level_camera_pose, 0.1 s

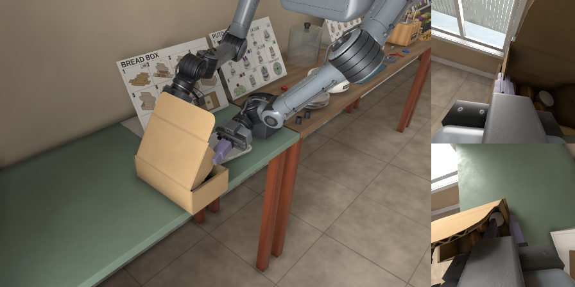R -163 569 944, -48 73 -48, -66 6 75, 28. L 5 588 803, -58 33 -75, -80 -6 59, 2. Camera 1520, 1 56 83, 100 -1 0
R459642486452573452434506575028 L501647451442533425420494559002

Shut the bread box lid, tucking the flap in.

R460640487452573452433506574028 L501647451442533425420494559000
